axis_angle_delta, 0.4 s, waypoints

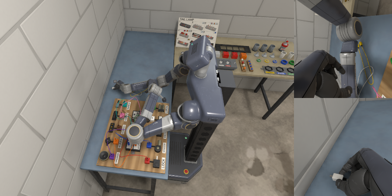R 662 -278 27, 67 -1 -74, -1 -100 0, 1, tips 15 36 124, 16 59 125, 6 44 65, -9 40 58, -21 40 53. L 344 -111 242, 57 -24 -79, 38 92 0, 18, tips 15 -24 124, 15 -70 125, 6 -43 74, -10 -40 66, -22 -39 59. Base. Camera 241 777 1289, 7 -61 -79, -99 -12 0

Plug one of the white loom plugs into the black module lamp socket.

right position: -3.2 -0.3 7.9; rotation: -0.10 -0.42 0.90 11.6; gripper: 0.0; thumb: 0.2 1.3 -0.4; index: 0.2 -1.4 -0.5; middle: 0.0 0.1 -0.3; ring: -0.1 0.2 -0.2; little: 0.0 0.1 -0.2
left position: 0.0 0.0 0.0; gripper: 1.9; thumb: 0.0 0.0 0.0; index: 0.0 0.0 0.0; middle: 0.0 0.0 0.0; ring: 0.0 0.0 0.0; little: 0.0 0.0 -0.1
base: 0.0 0.0 0.0
